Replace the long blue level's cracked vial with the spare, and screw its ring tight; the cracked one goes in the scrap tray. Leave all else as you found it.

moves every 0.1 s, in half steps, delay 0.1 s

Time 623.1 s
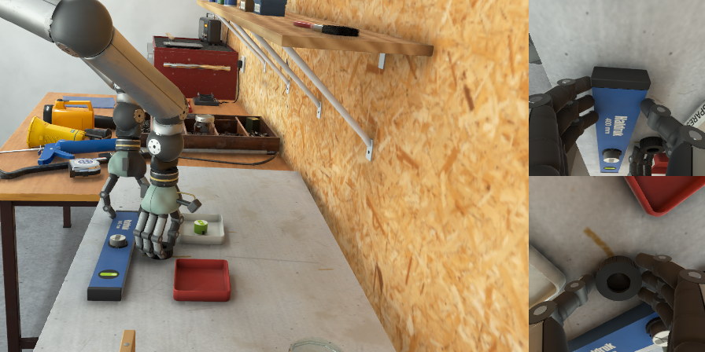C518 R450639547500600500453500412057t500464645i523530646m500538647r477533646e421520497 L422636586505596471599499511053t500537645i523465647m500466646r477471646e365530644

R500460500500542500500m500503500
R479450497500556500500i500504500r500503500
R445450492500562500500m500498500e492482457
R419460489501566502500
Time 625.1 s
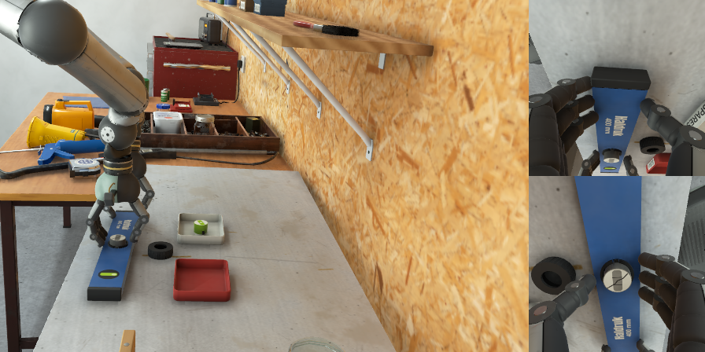C518 R427634543500600500400500490049t500466645i523532647m500533647r477532647e415521481 L422636586505596471599499511053t500537645i523465647m500466646r477471646e365531644

Rt500501500i500499500m500498500r500499500
Rt500501500
Rt500501500i500499500r500499500
Rt500505500i500495500m500496500r500495500
Rm500495500
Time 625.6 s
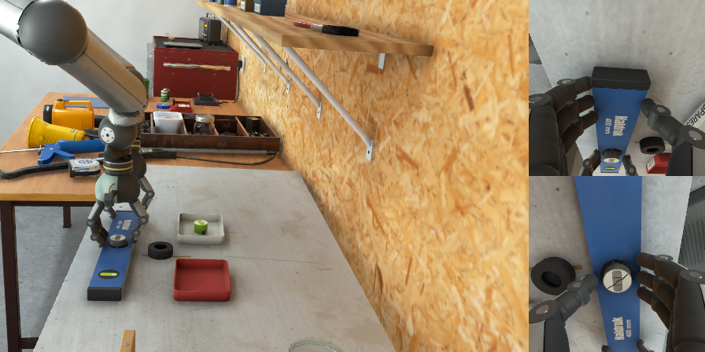C518 R426634543500600500400500490045t500469645i523531647m500531647r477531647e415521482 L422636586505596471599499511053t500537645i523465647m500466646r477471646e365531644

Rt500505500i500495500m500495500r500495500
Rt500505500i500495500m500495500r500495500
Rt500501500i500499500m500499500r500499500
Rt500505499i500498499m500497499r500498499
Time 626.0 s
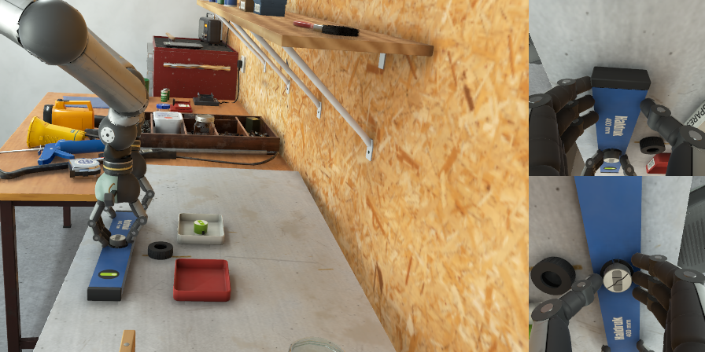C518 R426634543500600500400500490033t500474645i523524647m500525647r477525647e415521482 L422636586505596471599499511053t500537645i523465647m500466646r477471646e365531644

Rt500501500i500498500m500497500r500498500
Rt500503500m500498500
Rt500505499i500498500m500497500r500497500
R498496501t500508498i500497499m500496499r500497499
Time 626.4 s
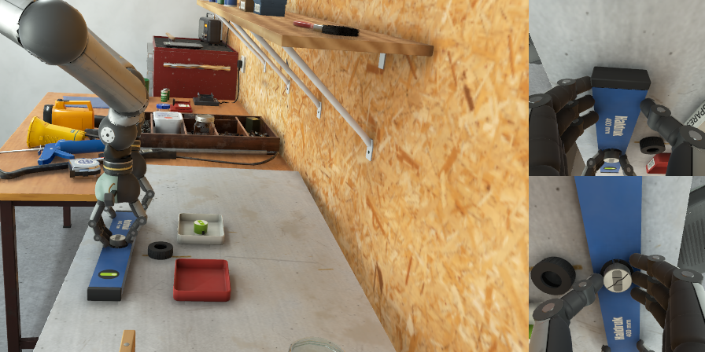C518 R426634543500600500400500490031t500476645i523523646m500524647r477523646e415521482 L422636586505596471599499511053t500537645i523465647m500466646r477471646e365531644

R497480499t500506498
R501464497t500505499m500495499r500498500
R524460486t500503499i500499500r500499500
R553464472t500502500i500500501m500496499r500500501
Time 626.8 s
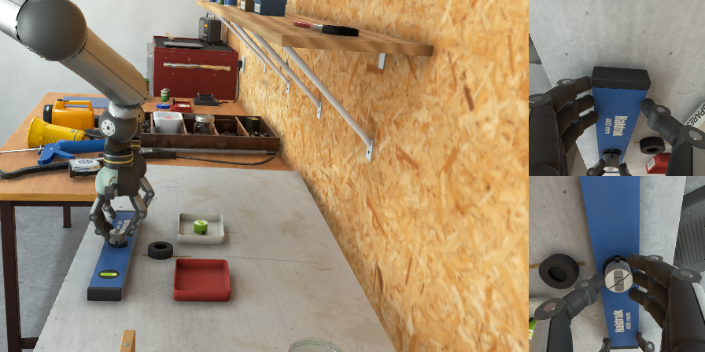C518 R427629542500600500400500490030t500478644i523521645m500525647r477520646e415520480 L422636586505596471599499511053t500537645i523465647m500466646r477471646e365531644

R575476458t500501500i500501501r500501500e501474488
R585486451t500501500
R588494452t500501500m500497499r500501500
R588496452t500501500i500501500
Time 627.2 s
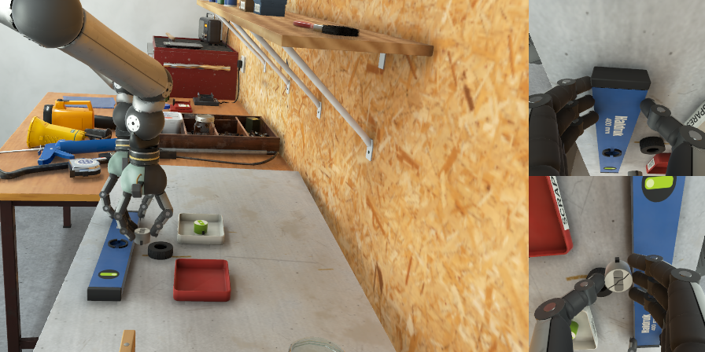C518 R446625531500600501400500490031t500477645i523521646m500525647r477521646e415514477 L422636586505596471599499511053t500537645i523465647m500466646r477471646e365531644

R587498450t500500499r500501500
R588502452t500500499
R584506454
R574508459t500502500m500497499
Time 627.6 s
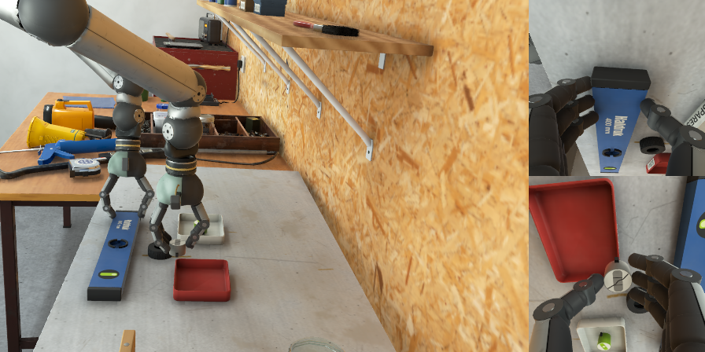C518 R466625521499600501400500490031t500476644i523522646m500525647r477522646e417514481 L422636586505596471599499511053t500537645i523465647m500466646r477471646e365531644

R554516469t500505499i500498499m500495499r500499500
R533524481t500507499r500498500
R513518491t500506499
Rt500504499i500499500
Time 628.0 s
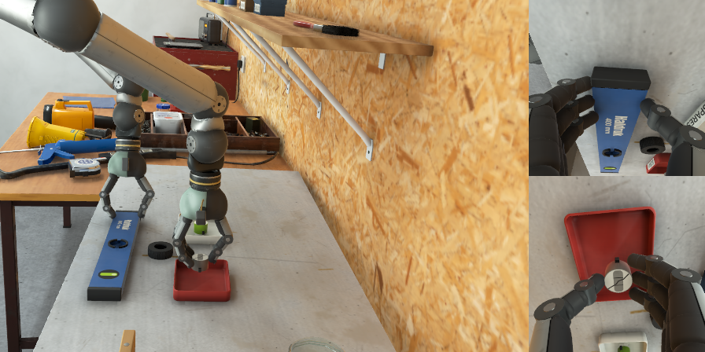C518 R475630516500600501400500490030t500478644i523520646m500525647r477520646e419517487 L422636586505596471599499511053t500537645i523465647m500466646r477471646e365531644

Rt500502499m500496499
Rt500501500i500501501r500501500
R497500499t500500501m500497499r500502500
R498518501
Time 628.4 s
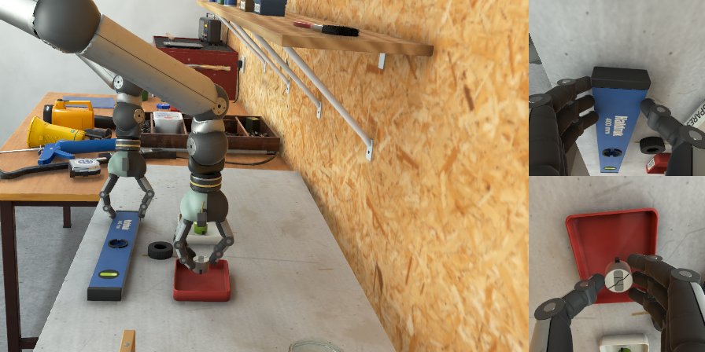C518 R474630516500600500400500490031t500476645i523521646m500525647r477521646e419517487 L422636586505596471599498511053t500537645i523465647m500466646r477471646e365531644

R496534502i500501500
R496532502t500501499
R498520501m500498500
Ri500501500
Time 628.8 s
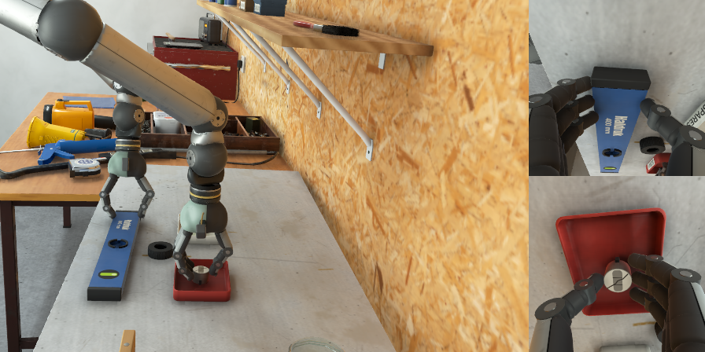C518 R474636516500600500400500490031t500476645i523522646m500524647r477522646e419521490 L422636586505596471599499511053t500537645i523465647m500466646r477471646e365531644

R498500501
hold
Rt500502499i500499500m500497499
hold
R498500501t500501500i500499500m500499500
Rt500499500i500501500m500501500
Ri500502500r500501500
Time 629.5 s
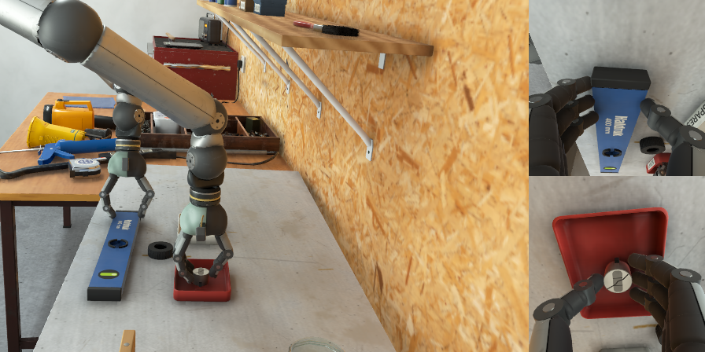C518 R475637516500600500400500490031t500476645i523521646m500525647r477522646e419521491 L422636586505596471599499511053t500537645i523465647m500466646r477471646e365531644

R497496499t500498500m500501500r500502500
R497490499t500498500i500502500m500502500r500502500
R498482501t500496500i500504500m500504500r500504500
R498466505t500494500i500507500m500506500r500506500 Li500512497r500510496
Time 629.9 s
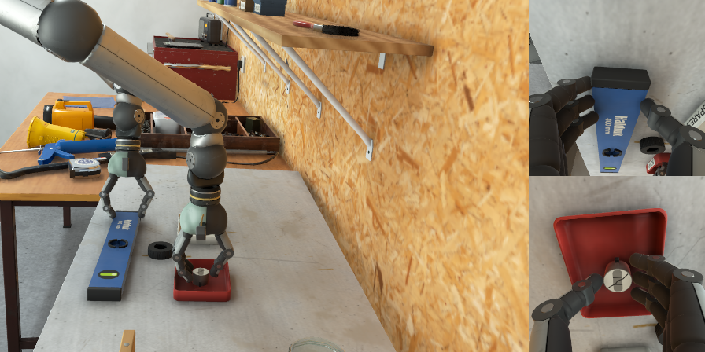C518 R474635516500600500400500490036t500473645i523524646m500527647r477524646e419520490 L422636586505596471599499511053t500537645i523465647m500466646r477471646e365531644

R496452515500498500500m500504500r500506500
R491458549500492500500m500502500
R485474588500488500500t500498500e519488542
R483486611498486501500
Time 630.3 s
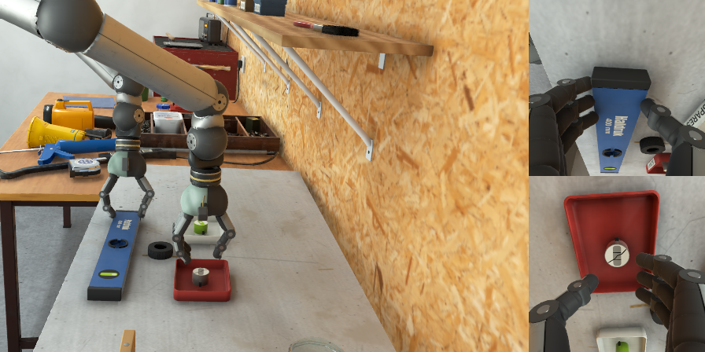C518 R474628523500600501401500487044t500469645i523530646m500531647r477530646e419517488 L422636586505596471599498511052t500537645i523465646m500467646r477471645e365531644

R486490616498486501500
R485496614500484500500
R484500613500484500500
R483502614500484500500
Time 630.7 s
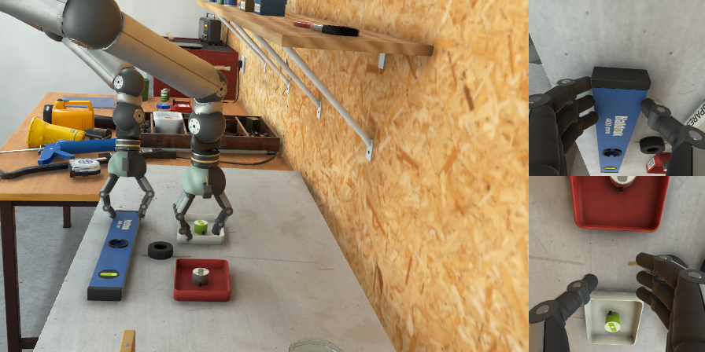C518 R471627548500600500403500475045t500468645i523530646m500531647r477530646e423517503 L422636586505596471599498511052t500537645i523465646m500467646r477471645e365531645

R483502614500484500500
R483504606500484500500
R485504592500484500500
R489506572500486500500
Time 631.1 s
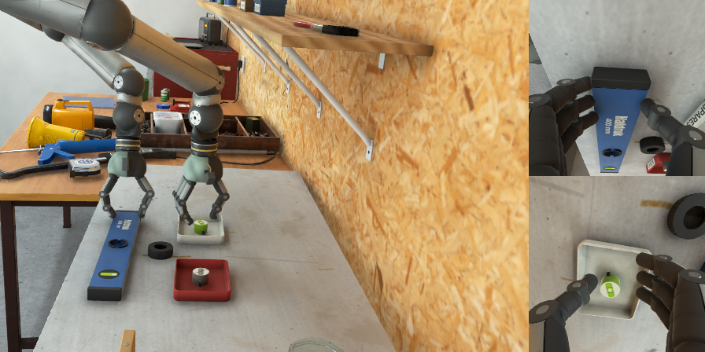C518 R468628574499600500407499463045t500468645i523530646m500531647r477530646e423520527 L422636586505596471599498511052t500537645i523465646m500467646r477471645e365531644

R492504551502488499500
R493502526502492499500
R496500506
hold
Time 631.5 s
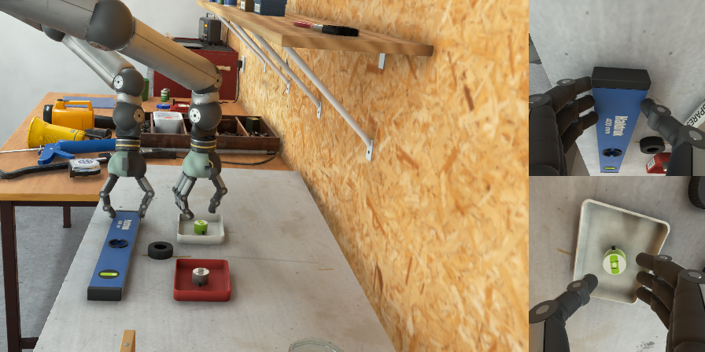C518 R467629581499600500410500457045t500468645i523530646m500531647r477530646e422521534 L422636586505596471599498511052t500537645i523465646m500467646r477471645e365531644

hold
hold
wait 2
R496498497
hold
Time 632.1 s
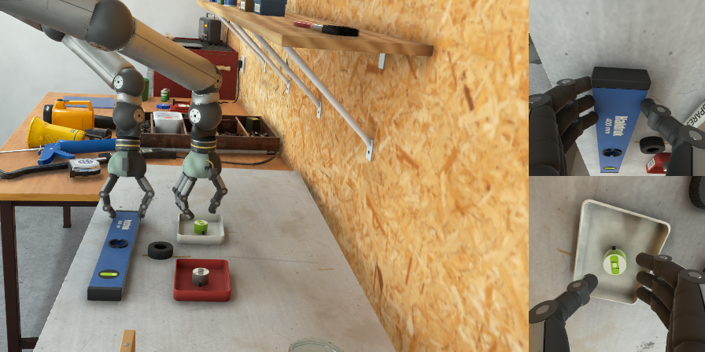C518 R467629580499600501410500457045t500468645i523530646m500531647r477530646e422521534 L422636586505596471599498511052t500537645i523465646m500467646r477471645e365531644

hold
hold
R503514496t500501500i500499500m500499500r500499500
R507530492500498500500
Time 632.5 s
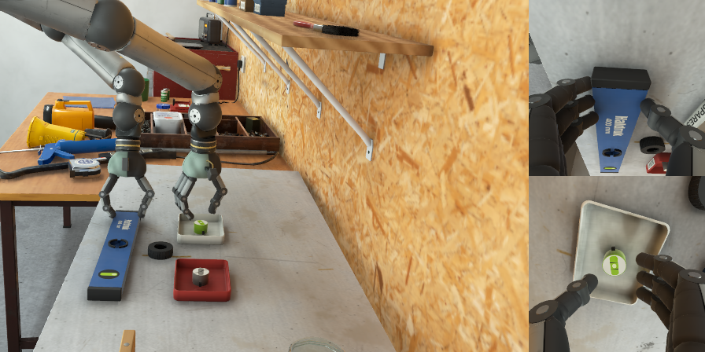C518 R467629580499600501410500457045t500468645i523530646m500531647r477530646e422521534 L422636586505596471599498511052t500537645i523465646m500467646r477471645e365531644

R504536494
R500528500
R497516499
R497502499499500498500
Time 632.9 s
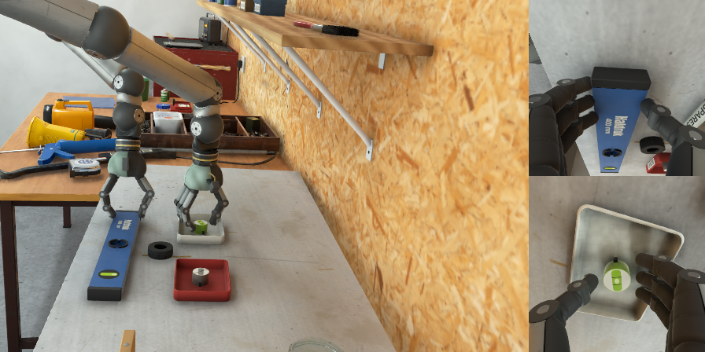C518 R469637579499600500410499456044t500469645i523530646m500530647r477529646e419525539 L422636586505596471599498511052t500537645i523465646m500467646r477471645e365531644

hold
hold
Rt500502500i500499500m500498500r500499500
Rt500505500i500495500m500495500r500496500
Rm500495500
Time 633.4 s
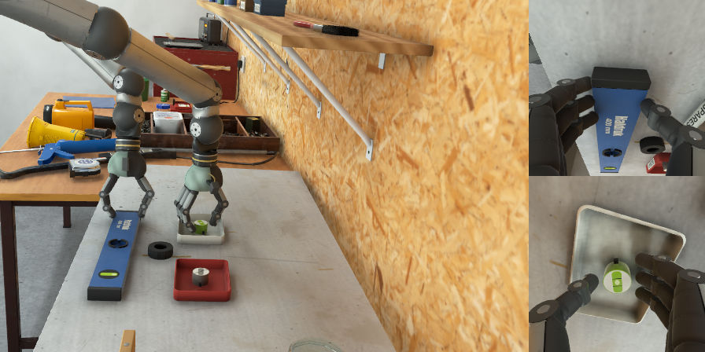C518 R469637579500600500410500456040t500470645i523528646m500528647r477528646e419526540 L422636586505596471599498511052t500537645i523465646m500467646r477471645e365531644

Rt500505500i500495500m500495500r500496500
Ri500496500m500496500r500496500
Ri500499500m500498500r500499501
Rt500506499i500497500m500497499r500498500
Rt500507498i500497499m500496499r500498499
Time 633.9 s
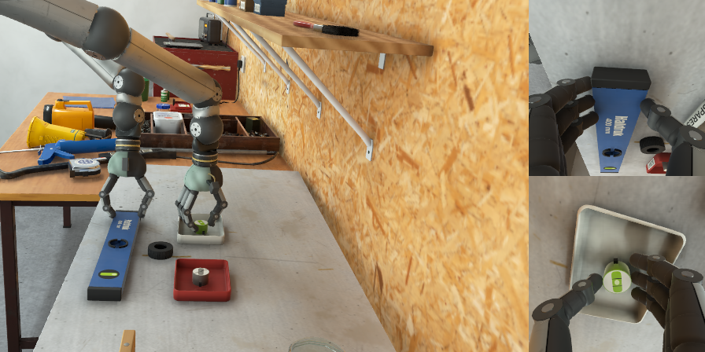C518 R469637579500600500410500456032t500474645i523523646m500524647r477524646e419526540 L422636586505596471599498511052t500537645i523465646m500467646r477471645e365531644

R497494499t500504499i500499500m500498499r500499500
R497476499i500499500m500496499r500499500
R493456495t500502500m500495499
R476446478500504500500t500501500
